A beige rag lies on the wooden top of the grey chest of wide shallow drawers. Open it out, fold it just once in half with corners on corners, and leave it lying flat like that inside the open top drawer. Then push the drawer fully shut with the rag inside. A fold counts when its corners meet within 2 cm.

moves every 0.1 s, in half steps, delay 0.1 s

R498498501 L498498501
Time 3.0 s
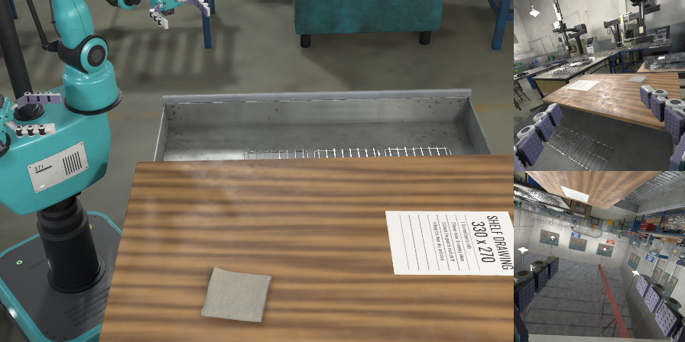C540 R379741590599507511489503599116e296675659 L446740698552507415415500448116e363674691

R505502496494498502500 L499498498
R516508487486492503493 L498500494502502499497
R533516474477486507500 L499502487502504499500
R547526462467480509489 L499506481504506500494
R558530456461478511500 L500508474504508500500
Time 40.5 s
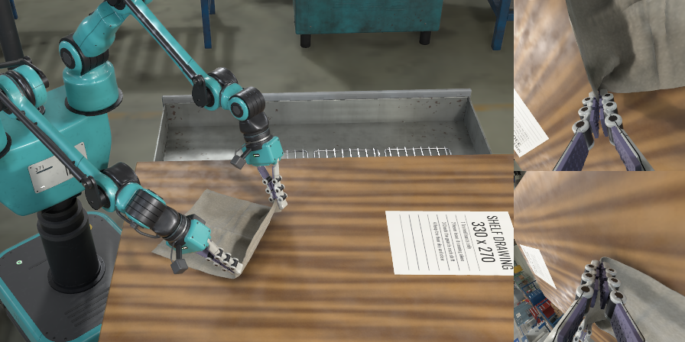C540 R478802522565575505430558541002e360725589 L505801575527591468421540547002e416698658

L502496499
R498496501499500498500
hold
hold
R490486502 L494486500497500499500
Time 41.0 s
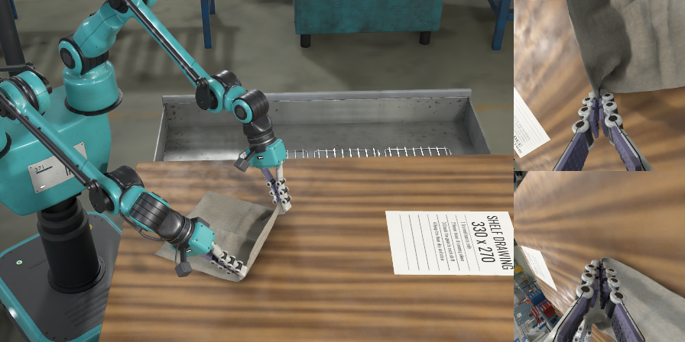C540 R479802522566575505430559541002e361728588 L506802574528591468421540546002e417700658

R481472506499498498500 L487474501497498497500
R464450512499496498500 L477452503
R447430519501494497500 L465434505498496494500
R434414524501494497500 L452420510497496493500
R423406528502492495500 L438416518494496490500
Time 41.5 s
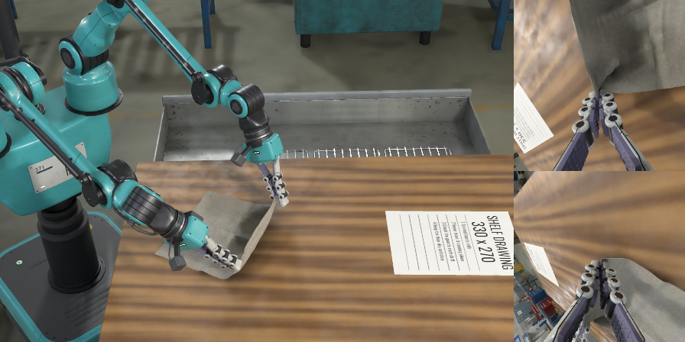C540 R475797523567574506430560540002e357721590 L504796574529590467421542545002e414696660

R415410536503492492500 L426422530493496488500
R407420543503492490500 L416436538491498484500
R401440550504492490500 L410460544491500482500
R400464551506490487500 L411482546491500482500
R405496548506490487500 L415508547491500482500
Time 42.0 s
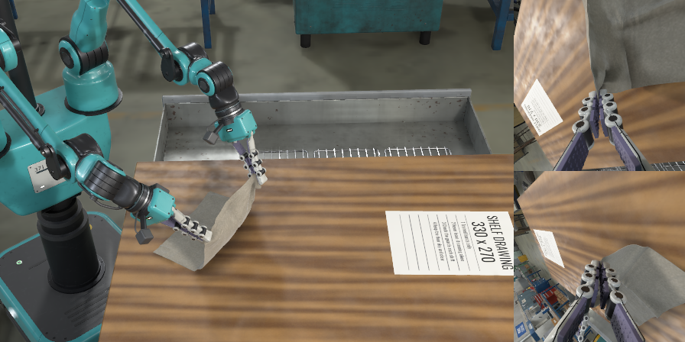C540 R459781530570571510432562538002e345701596 L490783580537585464424551541002e399684670

R413526545506490487500 L422528542491500482500
R424550541506490487500 L429544539491500484500
R432562535506490487500 L436550534491500484500
R445560530504492490500 L447550530492500486500
R455554522503492492500 L456544524494500490500
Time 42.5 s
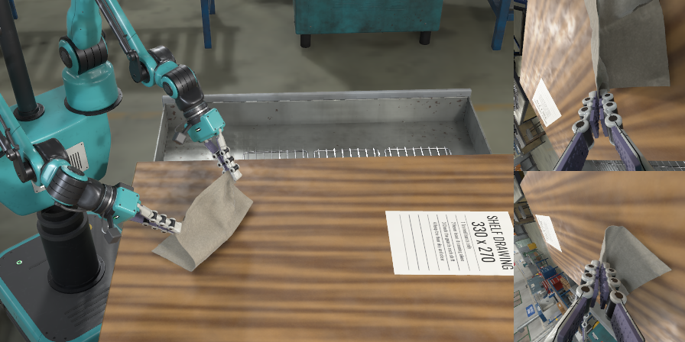C540 R442785539576563517436567536002e337695598 L475788588548577458431562537002e391679676

R467546520 L464538518495500493500
R472542516501496497500 L472534517498500494500
R475538514501496497500 L475532514498500494500
R477538513 L477530513498500494500
R478538511501498497500 L477530513498500494500
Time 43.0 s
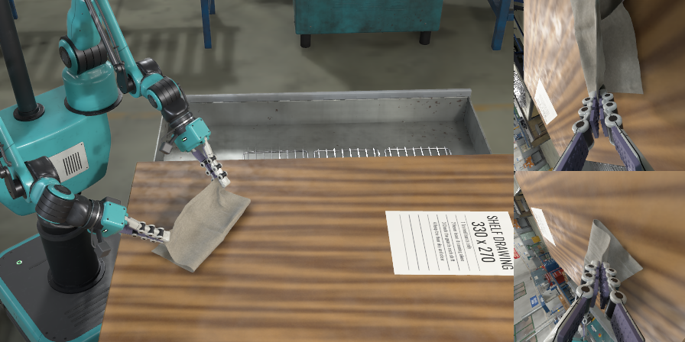C540 R435795542577560520437570535002e337697595 L468797591552573455435568535002e392680673

R480538510501498497500 L479530513498500494500
R482536509501498497500 L481530512
R486530508501498497518 L484524509497500497518
R491514504 L491508506
R497496497 L497492503
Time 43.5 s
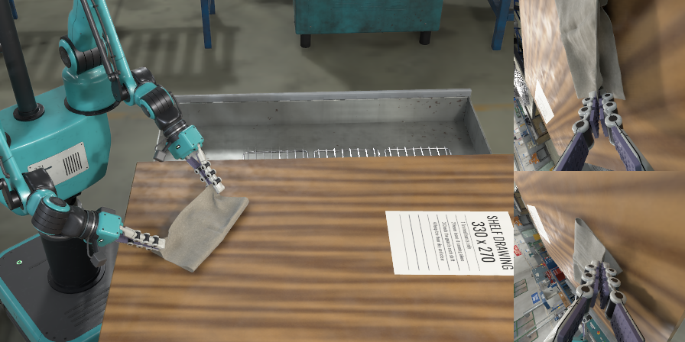C540 R432803544578558522438571534002e338701591 L465803593555570454438571534002e394683668

R499488496 L501486502
R499488496 L499488503
R488490498 L492490507
R478488494 L483488516
R467480492 L475480525
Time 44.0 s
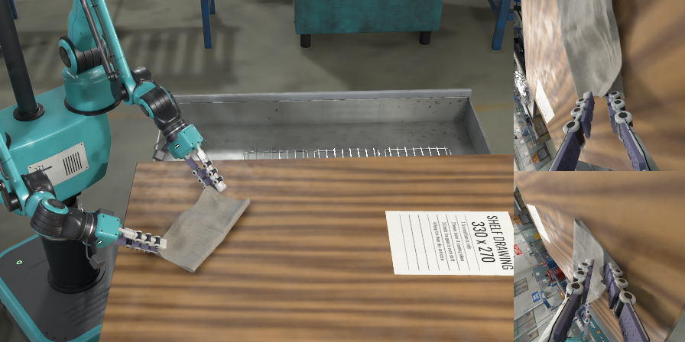C540 R431803543578558522438571534020e337701591 L464802594555570454438571533020e394682669

R461472490500500500507 L472472533500500500507
R466456485 L482456535
R472442483500498500510 L495442536500500500510
R481440484 L504440531
R489448487 L508450525
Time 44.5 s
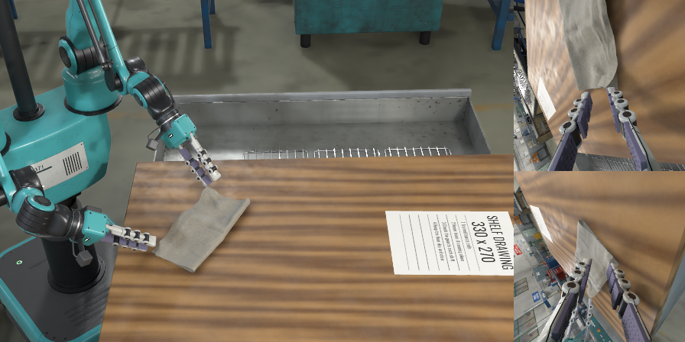C540 R425797541578558523438571534030e333697592 L460797599555570454438571533030e388678677

R493464492 L506466515
hold
hold
hold
hold
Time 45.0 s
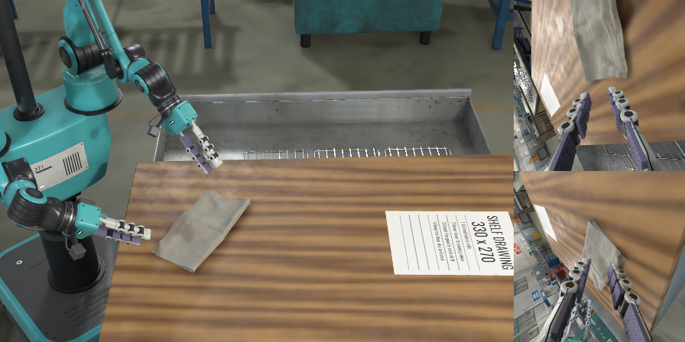C540 R423791539578558523438570534030e330694594 L462790602555570454438571533030e383675684

hold
hold
R501498504
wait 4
R504500505495498509497
R509504507490494519493
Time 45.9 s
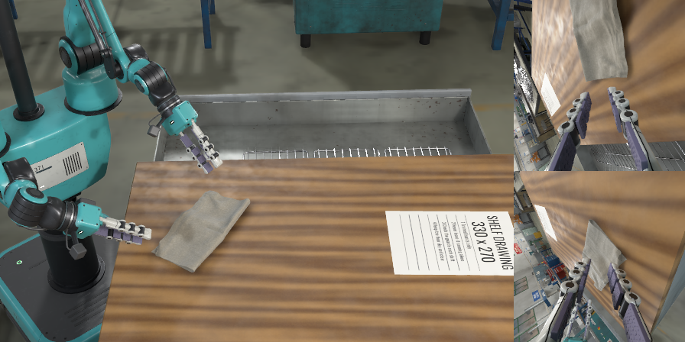C540 R424791539578558523438571534030e331694594 L462790602555570454438571533030e383675684

R515510511485488532500
R518512512481486538489
R520512513480484542500
R520512513478484543496
R520512513479484545500
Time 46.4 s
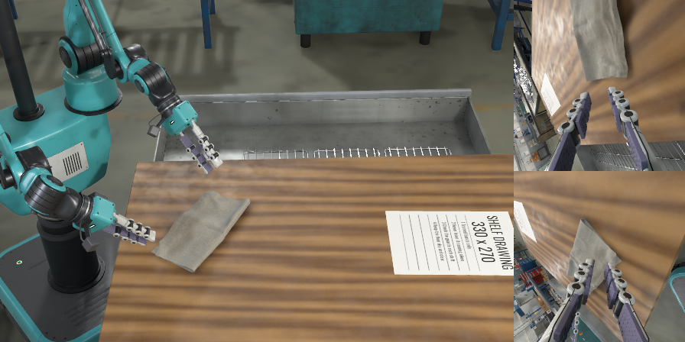C540 R427793541564574522423560523019e333693598 L462790602555570454438571533030e383675684

R521512515479484545496
R520512513478484543500
R520512513478484543500
R520512513478484543500
R520510513478484543496
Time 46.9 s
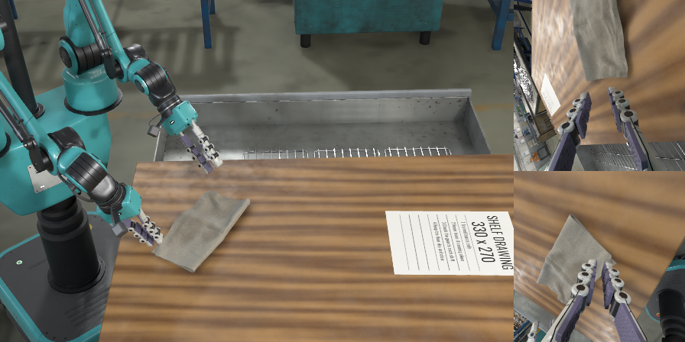C540 R431796543537592516407536506011e341695601 L462790602555570454438571533030e383675684

R520510512478484543500
R520512512478484543495
R517514510479486540500
R514516509482488537500
R509522507489492526500
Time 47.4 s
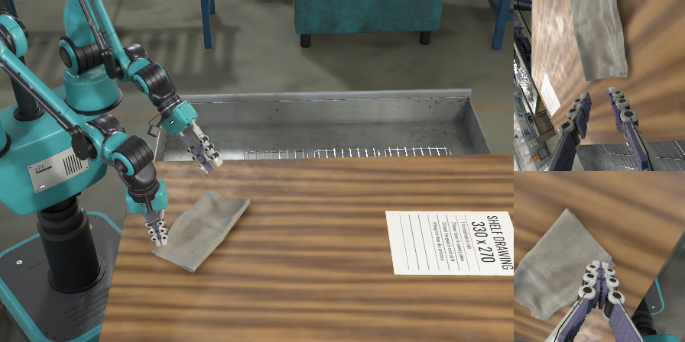C540 R435799545507600505401508493000e351701604 L462790602555570454438571533030e383675684

R507530506
R501534504
R499534503498498501510
R496522501498500501508
R494510500500500500512
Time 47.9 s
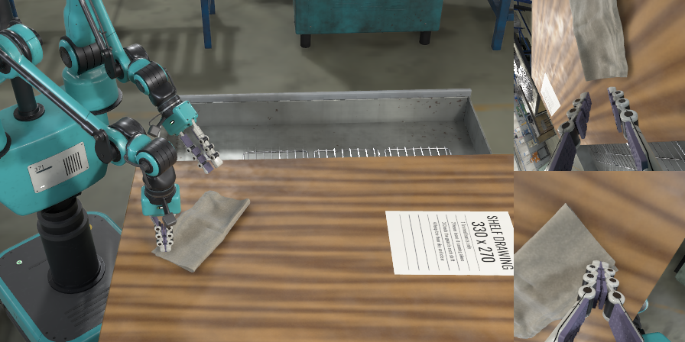C540 R437806546496600500401496489000e357707604 L462790602555570454438571533030e383675684

R489502500500500500500
R488500498500500500513
R487500499
R488502498500500500506
R487500499
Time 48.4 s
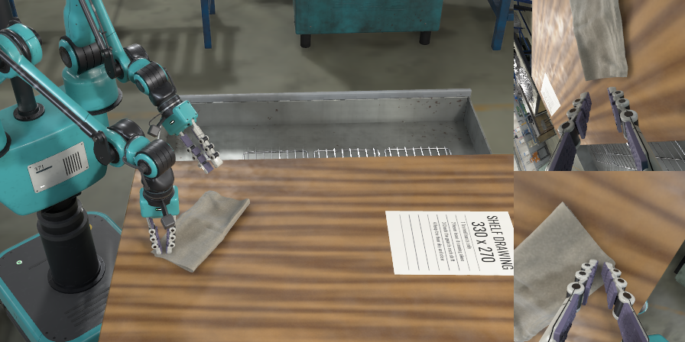C540 R436806546496600499401496489017e357707604 L462790602555570454438571533030e383675684

R488500498
hold
R494500500
R496492500
R498480501500500500506
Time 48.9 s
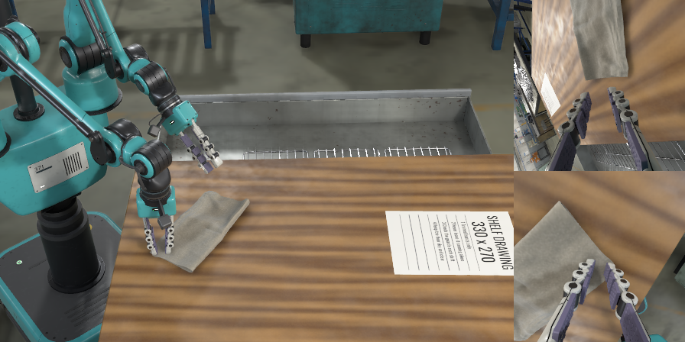C540 R434806546496600499401496489023e356706604 L462790602555570454438571533030e383675684

R498464501
R501448502500500500507
R501448502
R501456502
R500472500
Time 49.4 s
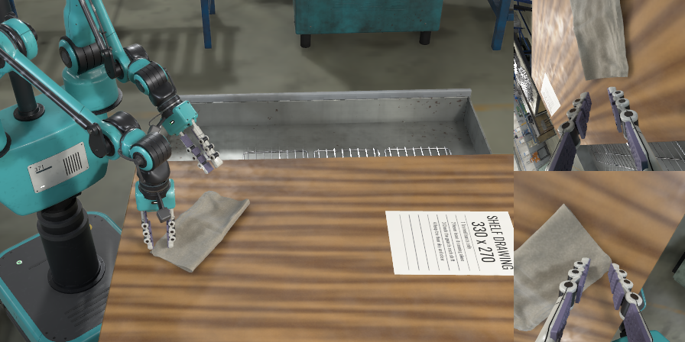C540 R434800546496600499401496489032e355704605 L462790602555570454438571533030e383675684

R498484501
hold
hold
hold
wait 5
R500496504499498498500 L503496518
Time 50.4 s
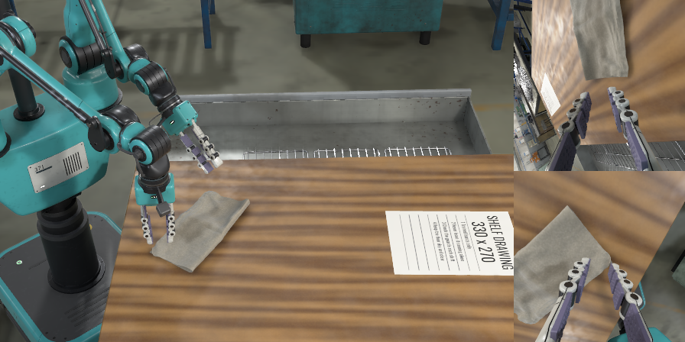C540 R434797546496600499401496489032e354703605 L462790602555570454438571533030e383675684

R504496509499494498500 L508494538499498503497
R511496517497490497500 L518492572496496506500
R519496525495486498500 L527488601494496511495
R525496531494482496500 L534486624493494514500
R529496534493480494500 L539486637493494514500
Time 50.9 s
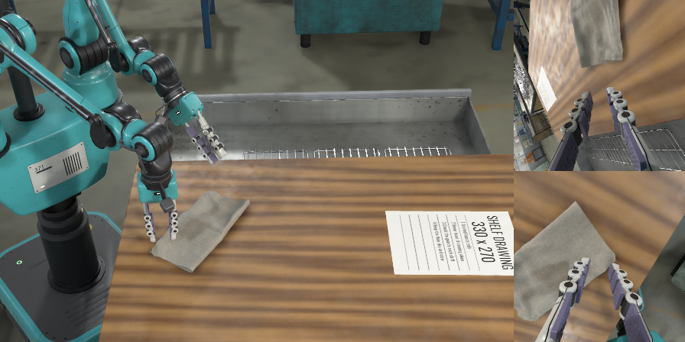C540 R437797548497600498401497483032e354702607 L465790613553571453435569531025e381674688

R529496536493478494500 L539486642493494514500
R530496538491476495500 L540484643493492514495
R531496539491476495500 L540484645493492514500
R531496539491476495500 L540484645493492514500
R531496539493476494500 L542486645493492514500
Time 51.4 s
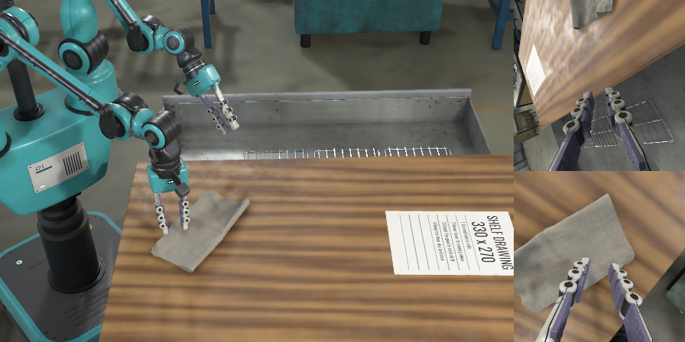C540 R443797556501600492405499469032e355700611 L473787641547573451427563524020e375673697

R531496539493476494500 L542488645493492514495
R531496539493476494500 L542490645493492514500
R531496539491476495500 L541494647493494514500
R531496539491476495500 L541500647493494514500
R531496539491476495500 L541506647495494515496
